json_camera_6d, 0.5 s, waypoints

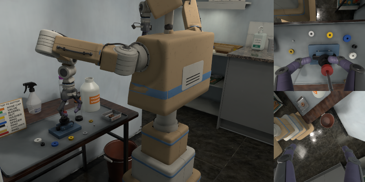R 49 -281 1438, -2 94 35, -21 -35 91, 126, tips 0 -74 146, 0 74 147. L -340 123 1176, -2 94 35, -64 26 -73, 40, tips 0 29 130, 0 -28 131. Base. Camera 645, 2 -94 -35
{"right": {"position": [0.049, -0.281, 1.438], "rotation": [-0.976, 0.056, -0.208, -0.215, -0.348, 0.913], "gripper": 0.126, "thumb": [0.000, -0.074, 0.146], "index": [0.000, 0.074, 0.147]}, "left": {"position": [-0.340, 0.123, 1.176], "rotation": [0.769, 0.241, -0.592, -0.639, 0.257, -0.725], "gripper": 0.040, "thumb": [0.000, 0.029, 0.130], "index": [0.000, -0.028, 0.131]}, "base": [0.000, 0.000, 0.000]}

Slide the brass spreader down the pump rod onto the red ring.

{"right": {"position": [0.049, -0.281, 1.439], "rotation": [-0.977, 0.055, -0.208, -0.214, -0.348, 0.913], "gripper": 0.126, "thumb": [0.000, -0.074, 0.146], "index": [0.000, 0.074, 0.147]}, "left": {"position": [-0.272, 0.135, 1.297], "rotation": [0.764, 0.244, -0.598, -0.645, 0.255, -0.720], "gripper": 0.040, "thumb": [0.000, 0.028, 0.130], "index": [0.000, -0.028, 0.131]}, "base": [0.000, 0.000, 0.000]}
